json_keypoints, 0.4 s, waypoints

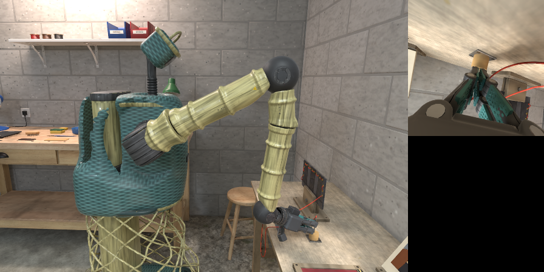R 706 -182 761, 85 32 -42, -35 94 1, 3. Base. Camera 333 -1118 1326, -5 98 -22, 100 5 0
{"arm": {"points": [604.3, -219.7, 811.4, 710.3, -192.3, 760.8, 702.3, -170.7, 761.0]}, "base": [0.0, 0.0, 0.000]}

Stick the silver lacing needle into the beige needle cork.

{"arm": {"points": [604.6, -219.6, 808.7, 710.0, -191.0, 758.1, 703.1, -172.2, 758.2]}, "base": [-0.1, 0.0, 0.000]}
